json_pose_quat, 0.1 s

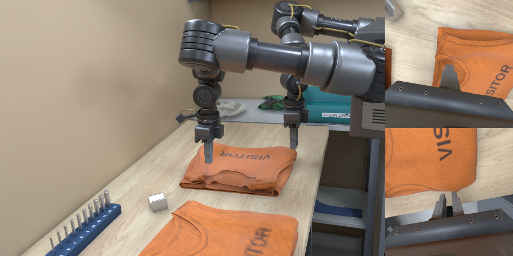R 336 14 984, 0 0 -100, 20 -98 0, 15. L 526 238 987, 5 1 -100, 20 -98 0, 0. Base. Camera -75 1183 1470, 54 -78 -32, -84 -54 -8
{"right": {"position": [0.336, 0.014, 0.984], "rotation": [0.002, -0.995, -0.099, 0.000], "gripper": 0.015}, "left": {"position": [0.526, 0.238, 0.987], "rotation": [0.002, -0.995, -0.101, -0.026], "gripper": 0.000}, "base": [0.000, 0.000, 0.000]}

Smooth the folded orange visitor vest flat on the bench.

{"right": {"rotation": [0.002, -0.995, -0.099, -0.001]}, "left": {"position": [0.537, 0.242, 0.984]}}
